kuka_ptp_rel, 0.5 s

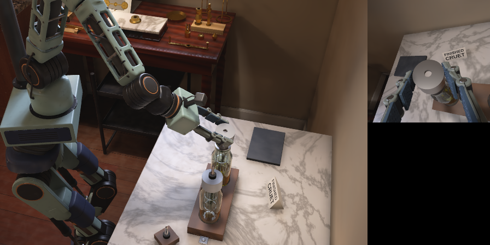R joints 40 19 -9 114 75 45 82, 533 -275 1093, 75 14 -64, 1 -98 -20, 52. Torso joints 377. Base. Camera 338 -1117 1869, 8 75 -66, 100 -10 1

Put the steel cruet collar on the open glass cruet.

PTP_REL {A1 0.61, A2 2.16, A3 0.64, A4 1.19, A5 3.43, A6 -0.80, A7 -4.64}
GRIP(43.7)
